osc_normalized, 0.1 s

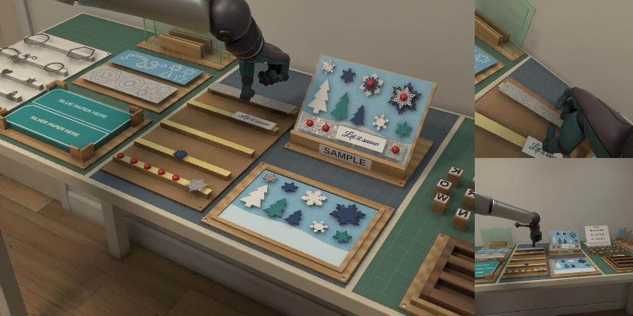R 619 -424 47, 3 -1 -100, 92 -38 3, 23, tips 17 21 107, 17 74 108, 6 43 74, -10 40 66, -21 39 60. Base. Camera -425 -612 644, 80 18 -58, 21 -98 -2

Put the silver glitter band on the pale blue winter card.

[0.009, -0.004, 0.001, 0.000, 0.000, 0.000, 0.52, 0.000, 0.000, 0.000, 0.000, 0.000, 0.000, 0.000, 0.000, 0.000, 0.000, 0.000, 0.000, 0.000, 0.000, 0.000, 0.000, 0.000, 0.000]
